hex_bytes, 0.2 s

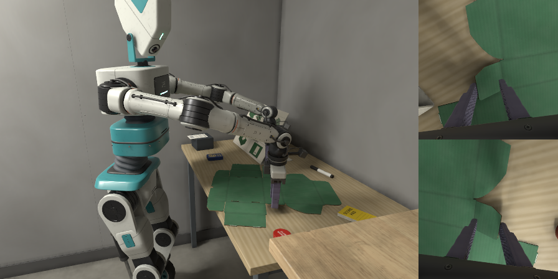R 230 519 910, 2 98 17, -13 17 -98, 47. L 272 519 1228, -2 98 -17, -13 -17 -98, 46. Base. Camera 1342, -1 29 96, 100 2 0

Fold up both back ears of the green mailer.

7F978A78D8B88077EEA4E7FE87979072E7FE7FAA59800800800
